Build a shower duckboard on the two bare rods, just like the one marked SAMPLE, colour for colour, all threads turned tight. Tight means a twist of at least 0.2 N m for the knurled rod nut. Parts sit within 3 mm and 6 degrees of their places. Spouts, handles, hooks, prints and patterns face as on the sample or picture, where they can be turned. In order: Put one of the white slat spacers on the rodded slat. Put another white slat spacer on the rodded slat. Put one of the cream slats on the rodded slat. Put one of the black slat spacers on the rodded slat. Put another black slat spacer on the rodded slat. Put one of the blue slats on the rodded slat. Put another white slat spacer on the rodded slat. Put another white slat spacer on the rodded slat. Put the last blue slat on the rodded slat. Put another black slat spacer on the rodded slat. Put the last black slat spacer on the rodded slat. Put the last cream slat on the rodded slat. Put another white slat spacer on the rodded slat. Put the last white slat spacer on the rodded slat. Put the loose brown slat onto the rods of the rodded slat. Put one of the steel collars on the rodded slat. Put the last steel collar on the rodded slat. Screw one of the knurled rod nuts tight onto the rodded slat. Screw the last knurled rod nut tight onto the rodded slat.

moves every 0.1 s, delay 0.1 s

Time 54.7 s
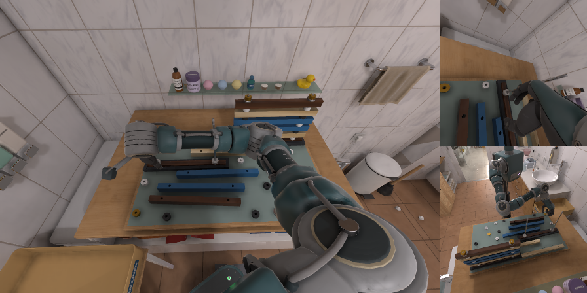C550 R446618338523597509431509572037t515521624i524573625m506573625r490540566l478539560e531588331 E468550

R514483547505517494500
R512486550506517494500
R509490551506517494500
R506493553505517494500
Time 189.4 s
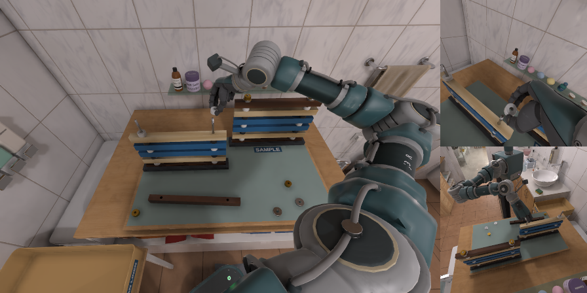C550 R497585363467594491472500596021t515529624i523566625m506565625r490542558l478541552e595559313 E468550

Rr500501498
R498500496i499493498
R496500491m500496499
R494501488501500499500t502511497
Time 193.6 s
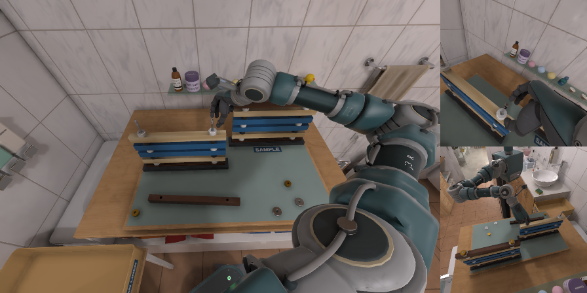C550 R496589360472596491475501597036t515521624i524572626m506573625r490540566l479539559e592560315 E468550

R464489468498505493500
R470513462498505493500
R479531459498505494500
R484540460498505495500
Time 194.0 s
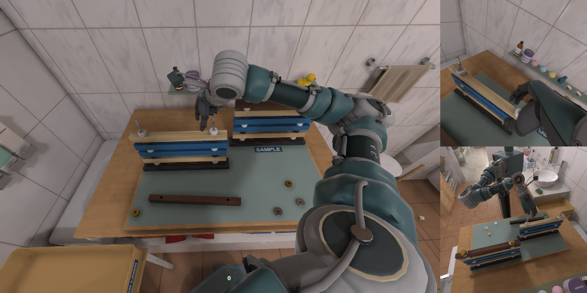C550 R485591346480598491483506598036t515521624i524573626m506573625r490540566l479539559e579565325 E468550

R487544462498505495500
R487546464498504494500
R488547466498504494500
R490548469498505494500
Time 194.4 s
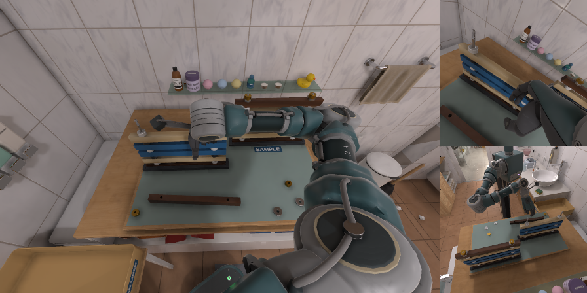C550 R480610332487599489490509599036t515521624i524573626m506573625r490540566l479539559e568575329 E468550

R492550471498505494500
R493552473498505494500e478528497
R494552475499505494500e479527495
R495552477499505494500e480528492
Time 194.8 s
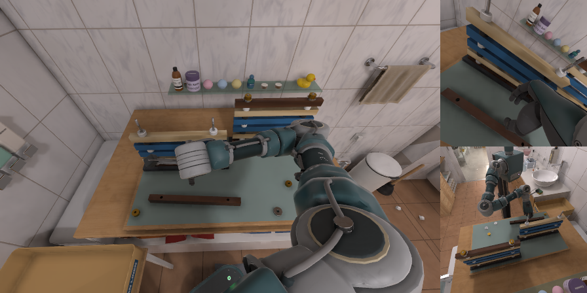C550 R477631321494599488498512599036t515521624i524573626m506573625r490540566l479539559e559588328 E468550

R496547481499505494500e484526492
R497536487499503496500
R498522493499502498500
R500510496
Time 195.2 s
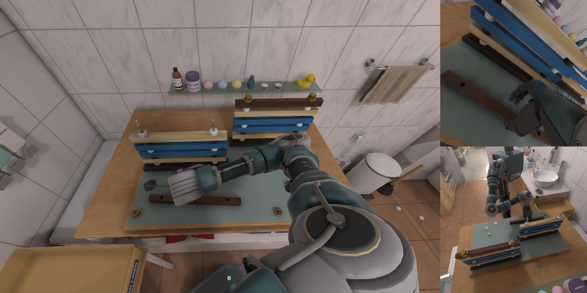C550 R477647316500599486504514599036t515521624i524572626m506573625r490540566l479539559e553596325 E468550

hold
hold
hold
R499511499
R500522499
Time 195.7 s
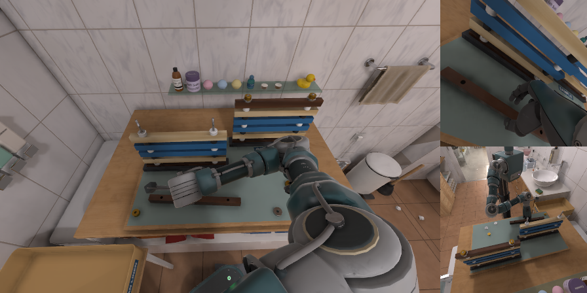C550 R477648316500599486504514599036t515521624i524572626m506573625r490540566l479539559e553597324 E468550

R500524498
R500518499
R500510499
hold
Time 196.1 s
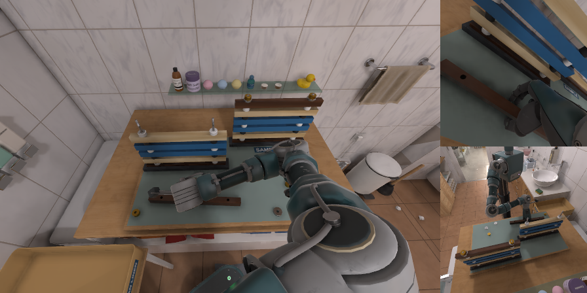C550 R477657316500599486504514599036t515521624i524573626m506573625r490540566l479539559e554600322 E468550

hold
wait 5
Rt500505500i500494499m500495500
Rt500511500m500489500
Ri500495500
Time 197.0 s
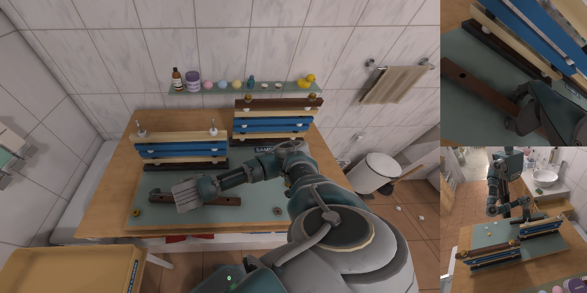C550 R477657316500599486504514599031t515524624i524569625m506570625r490540566l479539559e554600322 E468550

Rt500503500i500497500m500495500
Rt500498500i500496501m500502500
Rt500501499i499500500m500499499
Rt501516495i499495498m500492497r500500499l500500499
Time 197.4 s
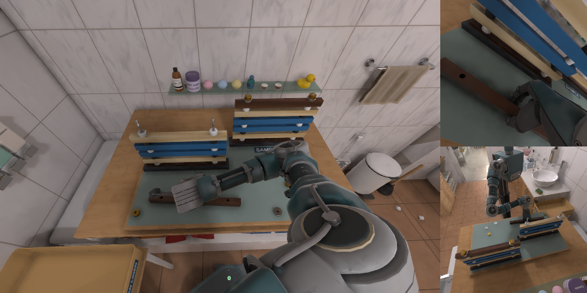C550 R477657316500599486504514599023t515527625i524565626m506566626r490540566l479539559e554600322 E468550

Rt503530489i498488495m499485494r500500497l500500498
Rt504538483i498482493m499481491l501500497
Rm499480491r500500497
R500491499t504535484m499481491r500500497l501501498
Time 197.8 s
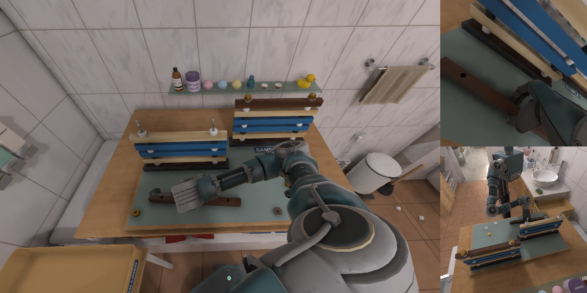C550 R477657316500599486504514599018t515531624i524564625m506564625r490540563l479539557e554600322 E468550

R499475501t504533485i498484494m499482492r500500497l500500498e500489508
R498459506501499500500t504531487i498485495m499483492r500500497l500500498e499482512
R496449514t503528489i498487496m500484493r500500497l500500498e499477514
R494447520501498500500t503526490i498488496m500485494l500501498e498475513
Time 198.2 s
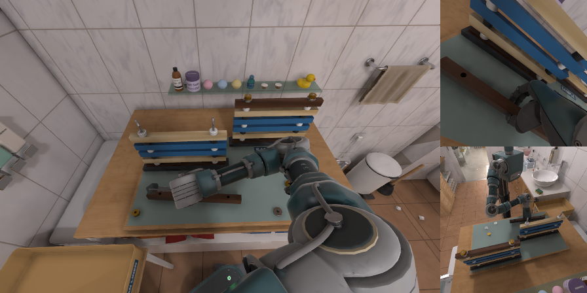C550 R477646317500599487504513599018t515531624i524564625m505564625r490540560l479539554e554594326 E468550

R492447524t502524491i498488496m500486494r500501498l500501498e497475513
R491447524t501522492i498489496m499487494e494473514
R491446522t501521493i498490497m499487495l500501499e492462517
R490445519i499490497r499501499e492450518
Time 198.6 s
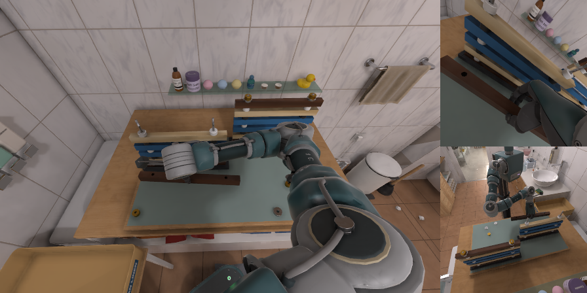C550 R473624327500599487502513599018t515531624i523565625m506564625r491541557l479540552e551582332 E468550

R490444517l500501499e493443516
R490444516t501522492r500501499e494442512
R490445517e494442507
R489446520
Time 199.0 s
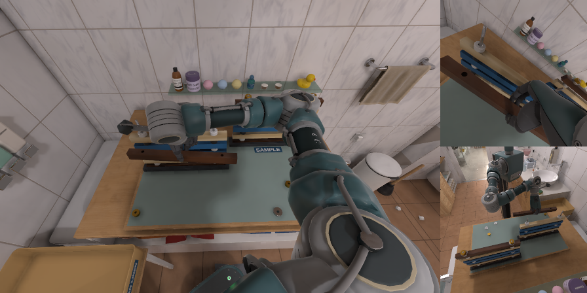C550 R470602335500599487502513599019t515530624i524564625m506564625r490542556l478542551e548559337 E468550

R489447523501499500500t502523492i498489497m500487494r499502499
R489456530502498500500m500486494e500456498
R489467540503497500500t502524491e501461497
R492482540503497500500t501523492e501482498
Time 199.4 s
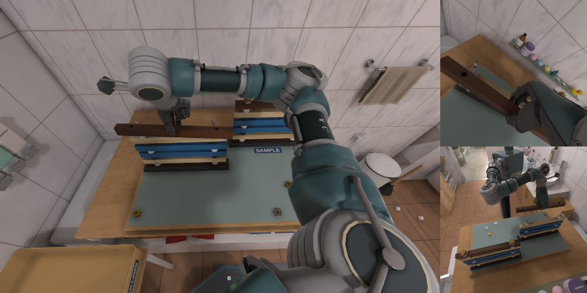C550 R465584346500599488500512599018t515530624i523564625m506564625r490543556l478542551e546543337 E468550

R494501530m499487494e500501500
R496508517501498500500e500506501
R498506506501499500500e502504500
Rt501522492i499490496e501502500
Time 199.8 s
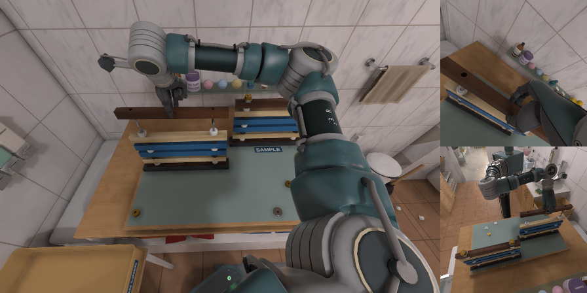C550 R463583357501599489497511599018t515530624i523564625m506564625r490543556l478542551e546543337 E468550

hold
hold
R500502498501499501500t501524492i499489497m500486494
R499504499502498501500t502525490m499486493
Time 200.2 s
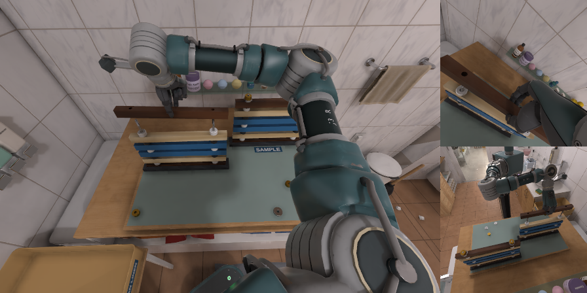C550 R463582358500600490497510599018t515530624i523564625m506564625r490543556l478542551e546543337 E468550

R500504499
R500503499
R500503498t501524491
R499504498
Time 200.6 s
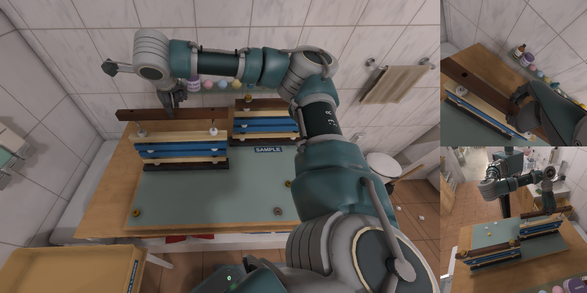C550 R463584358500600492495508600018t515531624i523565625m505564625r490543556l478542551e547544337 E468550

R499505498
R500505498
R500503498
hold
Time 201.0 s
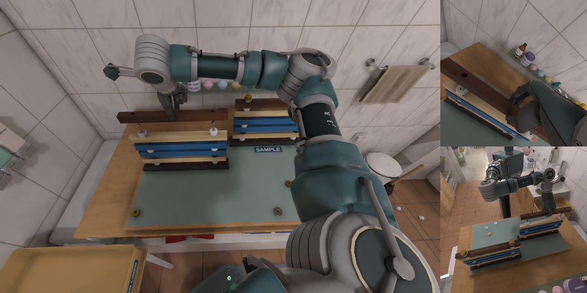C550 R463587358500600492495508600018t515531624i523564625m505564625r490543556l478542551e547545337 E468550

Rt501523492m500486494
hold
R500498498
R500492498
R500485498
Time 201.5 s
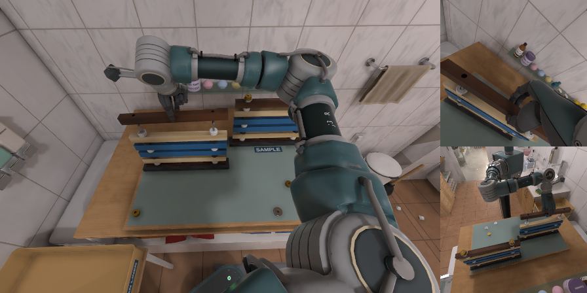C550 R463586358500600492495508600018t515530624i523564625m505564625r490543556l478542551e547545337 E468550

R499483498
R499486498t501522492i499490497m500487494
R499492499
hold
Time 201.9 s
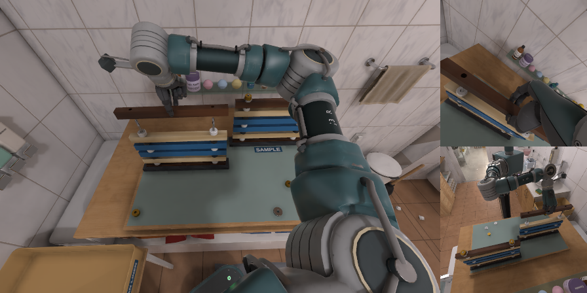C550 R463581358500600492495508600018t515530624i524564625m506564625r490543556l478542551e546543337 E468550

hold
hold
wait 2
R499499497
hold
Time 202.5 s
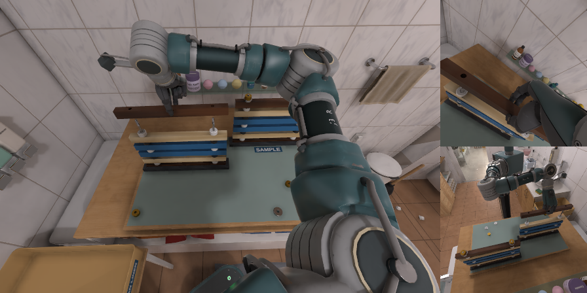C550 R463581358500600492495508600018t515530624i524564625m506564625r490543556l478542551e546543337 E468550

hold
hold
R500504499500500501500
R501509500499500501500
R501511500499500501500
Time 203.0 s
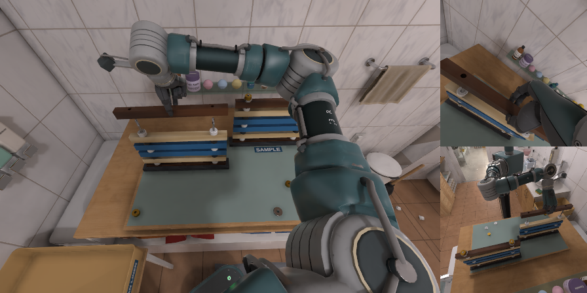C550 R463582358499600491495509600018t515530624i524564625m506564625r490543556l478542551e547544337 E468550

R500509500
R500507498
R500505498
R499502498
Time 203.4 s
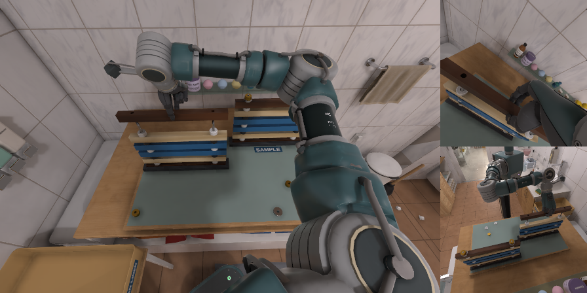C550 R463586358498600491495509599018t515530624i524564625m506564625r490543556l478542551e547546337 E468550

hold
hold
hold
R500509498e502502500
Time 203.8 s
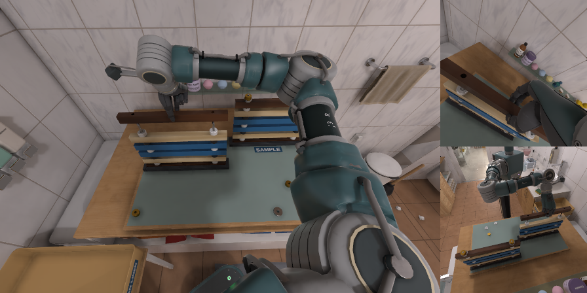C550 R463587358498600491495509599018t515530624i524564625m506564625r490543556l478542551e547546337 E468550

R500519498e504505500
R500526498
R500524498
R500519498
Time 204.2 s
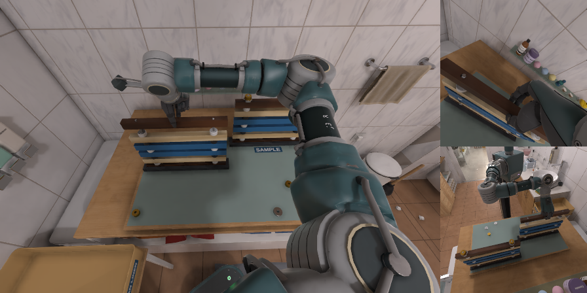C550 R463596358499600491495509599018t515530624i524564625m506564625r490543556l478542551e548549337 E468550

R500512498
R499505498
hold
hold
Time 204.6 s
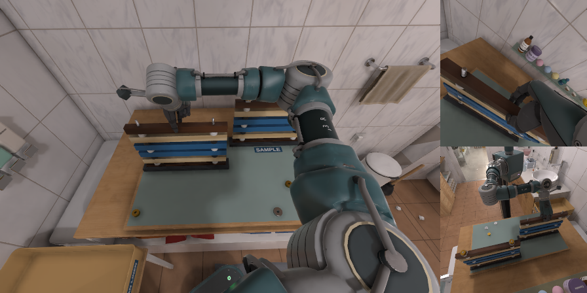C550 R463599358498600491495509599018t515530624i524564625m506564625r490543556l478542551e548551337 E468550

R500500499t500511497i499495498m500493497
Rt499500500i500499500m500499500
Rt500499500i500501500m500501500
Rt500499500i500502500m500502500
Rt500499500i500503500m500502500
Rt500498500i500503500m500503500
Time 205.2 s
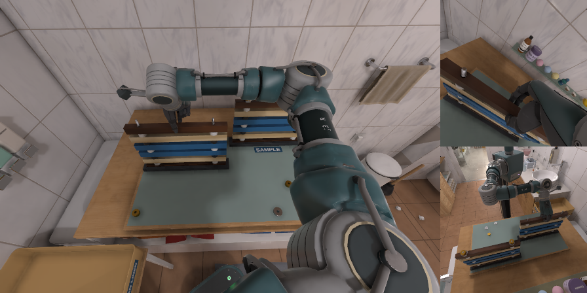C550 R463600358498600491495509599024t515527624i523566625m506566625r490543556l478542551e548551337 E468550

Rt500493500i500506500m500507500r500498504l500499503
hold
Rr500498507l501498506
Rr500500504l501499503
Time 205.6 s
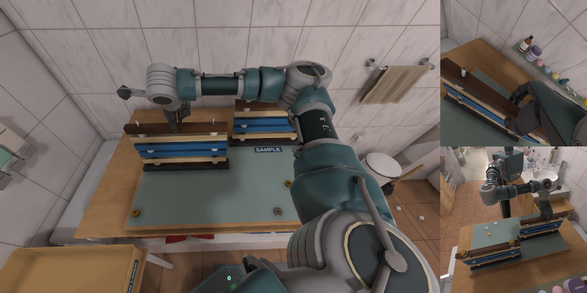C550 R463600358498600491495509599036t515521624i523572625m506573625r490541560l478540554e548551337 E468550

Rr500500504
Rl500500502
R500493498r500500502
R500484498r500500502
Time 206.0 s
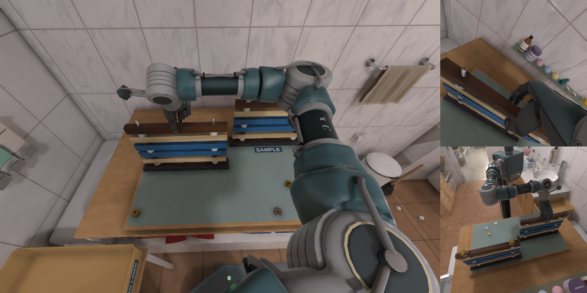C550 R463599358498600491495509599037t515521624i524572625m506573625r490541564l478540558e548551337 E468550

R499478498l501500502
R499479498r500499501
R499486498
R500493499
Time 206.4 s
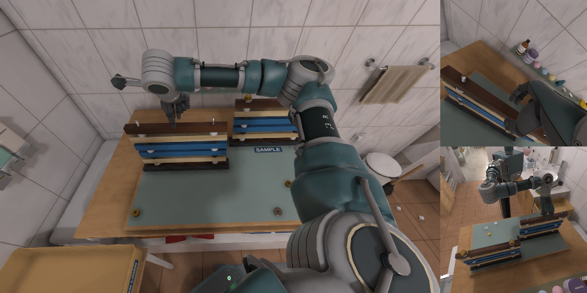C550 R463591358498600491495509599037t515521624i524572625m506573625r490540566l479539559e548548337 E468550

hold
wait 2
Ri500502501m500499500
Rt500492501i498510502m500492496
Rt500481502i495521502m499479479
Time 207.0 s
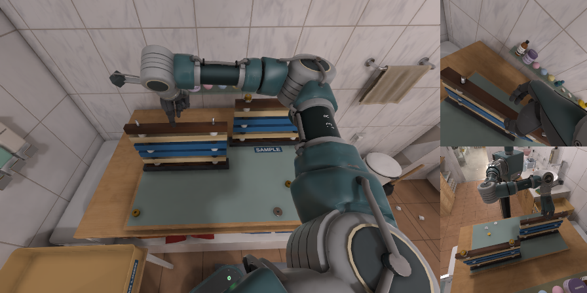C550 R463591358498600491495509599038t515520624i523574626m506572625r490540566l479539560e548548337 E468550

Rt501473500i494524499m500473461
Rt501476497i494521496m501482458
Rm501494474
hold
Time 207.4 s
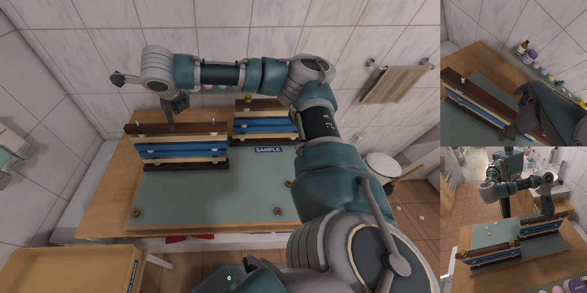C550 R463591358498600491495509599067t515491624i516603625m506544581r490540566l479539560e548548337 E468550

Rm500500497
hold
hold
Rm500500499
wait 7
R515496496501494500500t500509502i500491502
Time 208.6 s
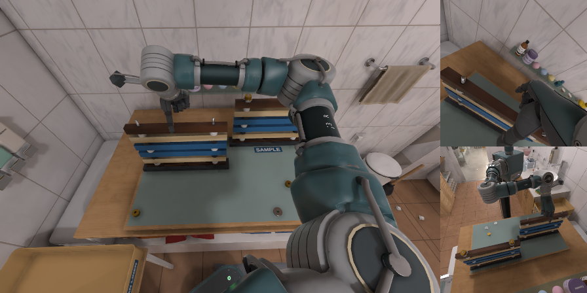C550 R463591358498600491495509599072t515488623i515605624m506544574r490540566l479539560e548548337 E468550

R533492495501488500500t500514502i500486502
R549489494501484501500t500515500i500484497e561498482
R555489493501482501500t500511494i500489492
R555491491501481501500t500510488i500490485
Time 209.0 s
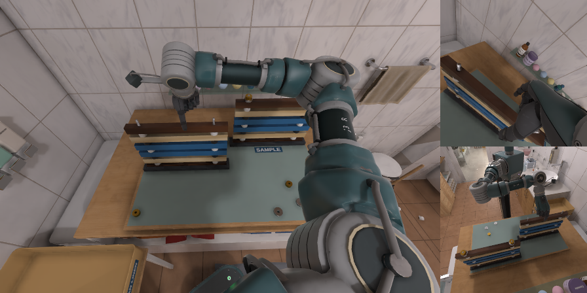C550 R477588357499600492478508597047t516503624i515588623m506544574r490540566l479539560e569547331 E468550

R554494490501480500500t500511484i500490486
R553499489501480500500t500508489i500496492
R553504487501480500500t500506493i501497497
R550512484501480501500t499501500i500499500
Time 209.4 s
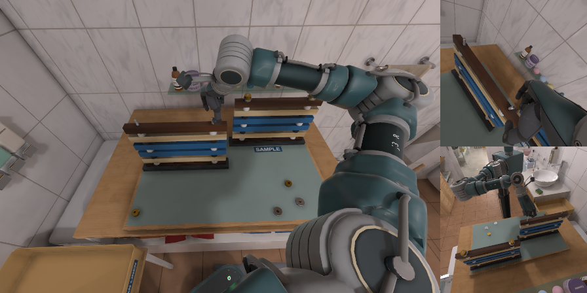C550 R499586353500600493452506588030t516516608i516578608m506544574r490540566l479539560e593551314 E468550

R547520481501480501500t500508499i501491497m500500498r500500498l500500498
R541528478501480500500t500502499i500498499m500499500r501500500l500499500
R537532475501480500500t501500499i500501500m500500501
R533536473501480500500m500500501r500500501l500500501
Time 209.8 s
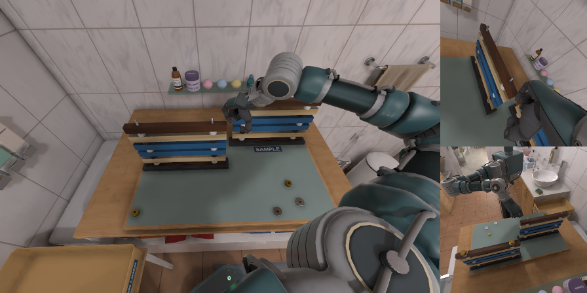C550 R517595346501600495429504571022t516521607i517573607m506543574r490540565l479539559e609554293 E468550

R531538471501480500500
R529539470501480500500
R528540470501480500500e512498462
R527541470501480500500e509501467
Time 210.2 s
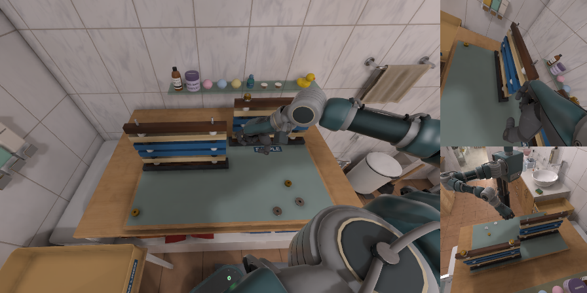C550 R530611334501600496412503548026t516518607i516575607m506544574r490540566l478539560e616552276 E468550

R526542470501480500500e507501471
R525543469501480500500e505500477
R525543468501480500500e504502480
R525542469501480500500e503503485
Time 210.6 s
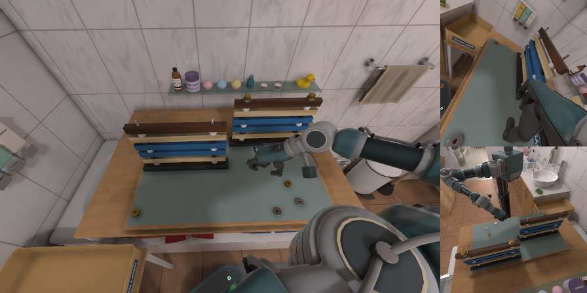C550 R540629322501600498403501523026t516518607i516575607m506544574r490540566l478539560e618554266 E468550

R525542469501480500500
R524543471501480500500
R522542472501481500500e500509496
R517535479501485500500
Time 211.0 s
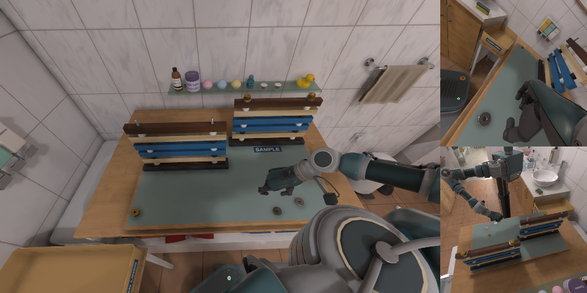C550 R551646310500600499400500495026t516518607i516575607m506544574r490540566l478539560e618555263 E468550

R511525486500490500500
R505513493500495500500
hold
hold
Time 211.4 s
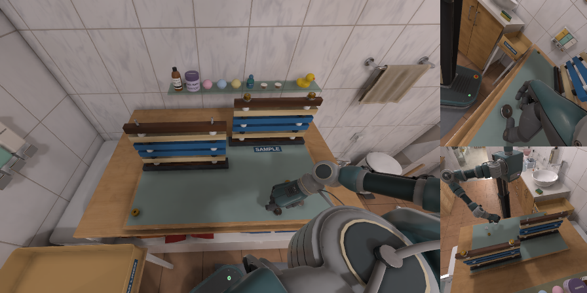C550 R555655305499600500401499483026t516518607i516575607m506544574r490540566l478539560e618557263 E468550

hold
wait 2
R498500501
R498500502
hold
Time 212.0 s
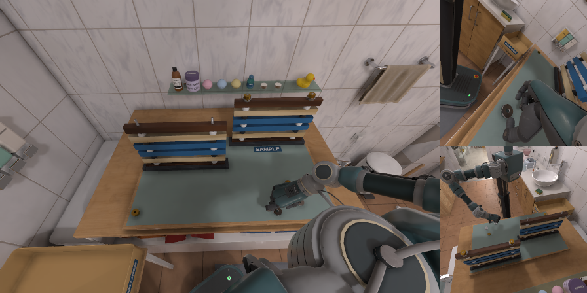C550 R555655306499600500401499483026t516518607i516575607m506544574r490540566l478539560e618557264 E468550

hold
hold
R498511498
R498521498e497502519
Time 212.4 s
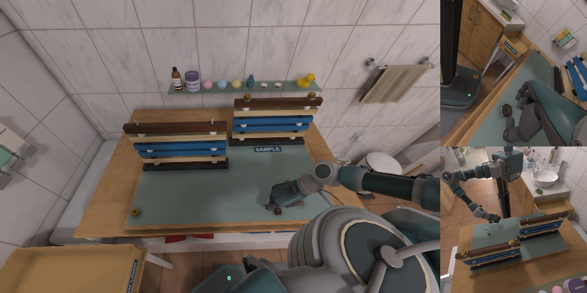C550 R555655306499600500401499483026t516518607i516575607m506544574r490540566l478539560e618557265 E468550

R498523499e496500524
R499518500e496498522
R499510499
hold
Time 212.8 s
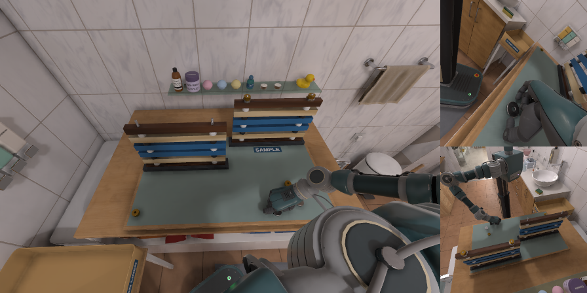C550 R554664306499600500401499483026t516518607i516575607m506544574r490540566l478539560e617557273 E468550

hold
Rt500503500i500498501
Rt501505500i501496501
hold
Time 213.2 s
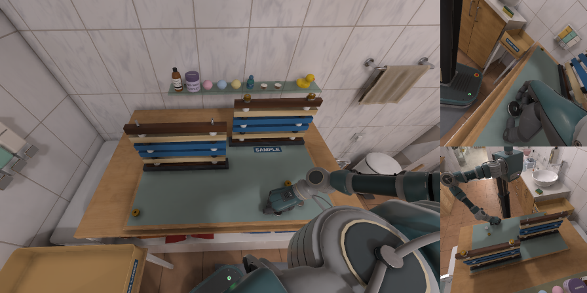C550 R554664306499600500401499483024t516520607i516574607m506544574r490540566l478539560e617558273 E468550

Ri500496501
Ri500496501
Ri500495501
Ri500500501
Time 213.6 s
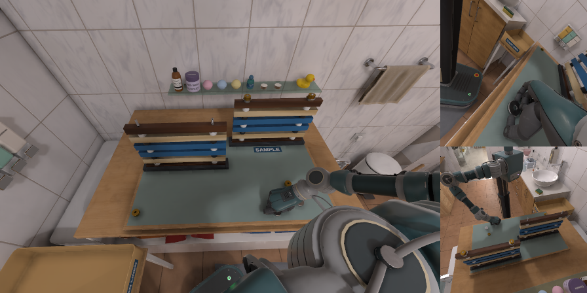C550 R554664306499600500401499483018t517523607i517570607m506544574r490540566l478539560e617558273 E468550

Ri500499499m500500499r500500499l500500499
Rt500503499i501498499m500500497r500500497l501500497
hold
Rt500504499i500496500m500500497r500500497l501501497
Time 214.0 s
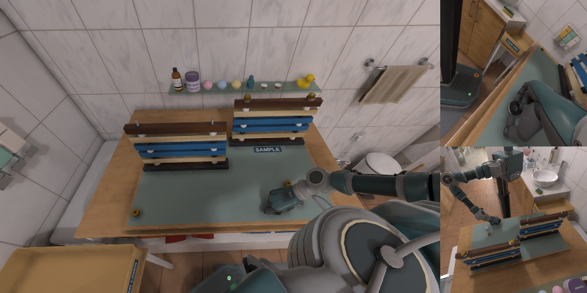C550 R554664306499600500401499483018t517524606i517569607m506544572r490540564l479539558e617558273 E468550

Rm500500497r500500497
Rm500500497r500500497l500500498
R499499500m500500497r500500497l500500498
R495489501e500494501
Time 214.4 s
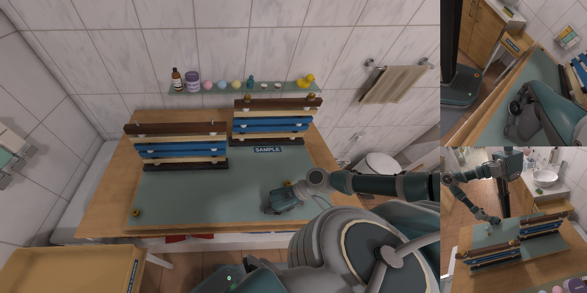C550 R554664306499600500401499483017t517524606i517569607m506544569r490540561l479540555e617558273 E468550

R489478503m500500497r500501498l500501498e501487501
R479469505t500504499i501495498
R469465508500501500500
R461465511500502500500m500501499r499501499
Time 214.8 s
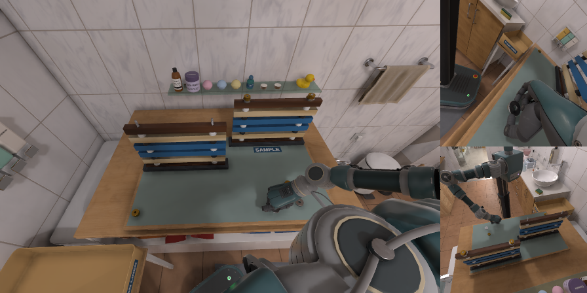C550 R549655307500600500401500483016t517525606i517569608m506544565r490541558l479541553e616553274 E468550

R456466514500502500500
R454468515500502500500
R453469515
R452470515500502501500
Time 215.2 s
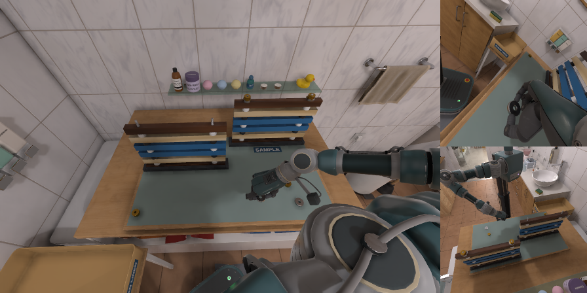C550 R532642313500600500401500486017t517525606i517569608m506545565r490541558l478541552e613553284 E468550

R452471515500502501500
R453471516500502500500
R453471517500502500500
R453471517
